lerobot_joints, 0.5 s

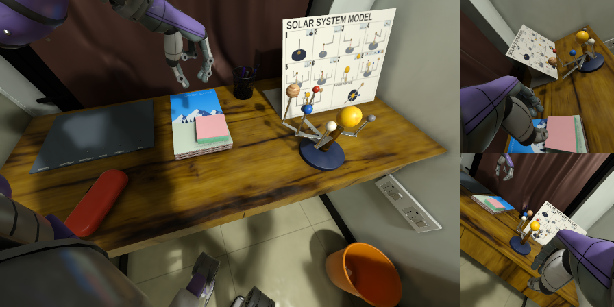R joints 140 106 -93 119 125 -61 -42, 400 -339 202, 17 20 -97, 62 74 26, 14, tips 15 32 125, 21 61 126, 4 61 126, -12 62 122. L joints 114 86 -55 131 89 -76 27, 431 272 232, 0 0 -100, -94 34 0, 29, tips 15 -25 125, 24 -69 126, 7 -68 126, -10 -40 66. Torso joints 301. Base. Head 30 55. Camera 181 36 422, 50 29 -82, 50 -87 0
{"right_j1.pos": 140.1, "right_j2.pos": 105.5, "right_j3.pos": -93.4, "right_j4.pos": 118.6, "right_j5.pos": 124.5, "right_j6.pos": -61.0, "right_j7.pos": -41.9, "right_grip.pos": 15, "right_thumb_x.pos": 15.0, "right_thumb_y.pos": 31.9, "right_thumb_z.pos": 124.8, "right_index_x.pos": 21.0, "right_index_y.pos": 61.3, "right_index_z.pos": 125.8, "right_middle_x.pos": 4.1, "right_middle_y.pos": 61.5, "right_middle_z.pos": 125.7, "right_ring_x.pos": -12.4, "right_ring_y.pos": 62.3, "right_ring_z.pos": 121.8, "left_j1.pos": 114.1, "left_j2.pos": 86.0, "left_j3.pos": -54.8, "left_j4.pos": 131.3, "left_j5.pos": 89.3, "left_j6.pos": -75.8, "left_j7.pos": 27.5, "left_grip.pos": 30, "left_thumb_x.pos": 14.6, "left_thumb_y.pos": -24.8, "left_thumb_z.pos": 124.5, "left_index_x.pos": 24.1, "left_index_y.pos": -68.6, "left_index_z.pos": 125.8, "left_middle_x.pos": 6.6, "left_middle_y.pos": -68.3, "left_middle_z.pos": 125.8, "left_ring_x.pos": -9.8, "left_ring_y.pos": -40.3, "left_ring_z.pos": 65.5, "t1.pos": 301.4, "forward.pos": 0.0, "left.pos": 0.0, "turn_left.pos": 0.0, "pan.pos": 30.0, "tilt.pos": 54.9}

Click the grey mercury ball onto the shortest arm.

{"done": true}
